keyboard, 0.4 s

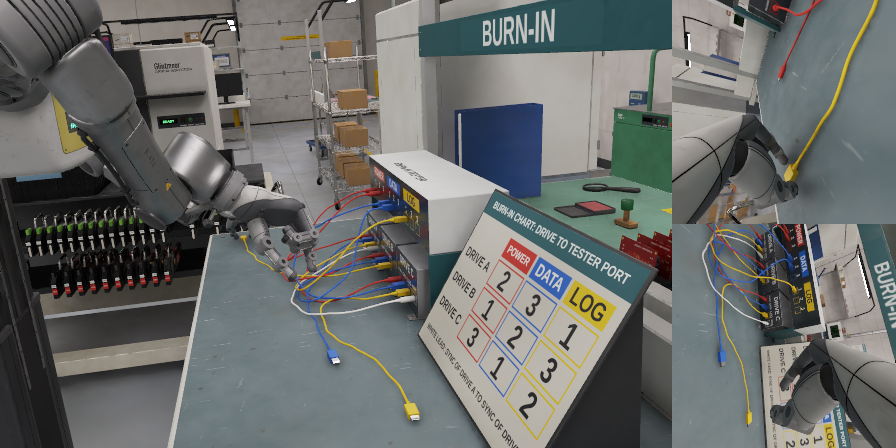R -80 314 856, 41 82 -40, 70 0 72, 14, tips 15 29 134, 17 72 135, 7 47 80, -11 43 71. L -321 505 1700, -15 81 57, -97 -1 -25, 15, tips 15 -29 135, 16 -73 136, 7 -47 80, -11 -44 71. Base. Camera 523, -2 28 96, 100 7 0

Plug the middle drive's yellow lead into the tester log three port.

R> s1 L> a1 f4 x3 thumb 1 -4 0 index 0 4 0
